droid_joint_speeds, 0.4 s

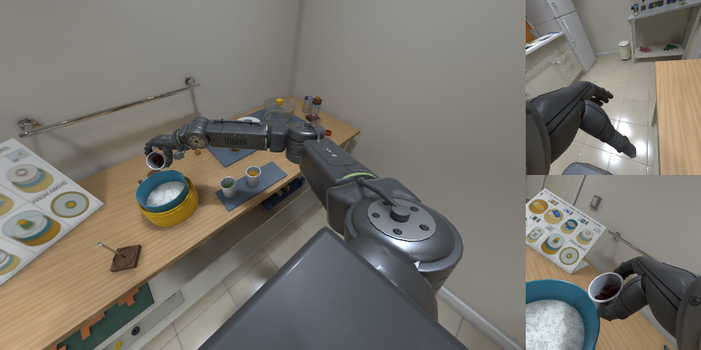R joints 71 36 -76 83 67 -27 22, 663 -59 181, 25 41 -88, 79 44 43, 50, tips 12 8 105, 19 71 105, 5 70 105, -9 36 47, -18 35 42. L joints -40 142 10 140 -99 76 34, 340 361 151, 36 20 -91, 59 -81 5, 81, tips 13 10 103, 18 -89 104, 3 -90 105, -11 -90 102, -24 -88 86. Torso joints 741. Base. Head -40 49. Camera 114 -50 588, 50 -43 -75, -64 -77 0

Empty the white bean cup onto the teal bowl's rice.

[-0.28, 0.00, 0.20, 0.33, -1.26, -0.13, 0.40, 0.56, 0.000, 0.000, 0.000, 0.000, 0.000, 0.000, 0.000, 0.000, 0.000, 0.000, 0.000, 0.000, 0.000, 0.000, 0.000, 0.00, 0.00, 0.00, 0.00, 0.00, 0.00, 0.00, 0.00, 0.000, 0.000, 0.000, 0.000, 0.000, 0.000, 0.000, 0.000, 0.000, 0.000, 0.000, 0.000, 0.000, 0.000, 0.000, 0.000, 0.000, 0.000, 0.000, 0.00, 0.00]
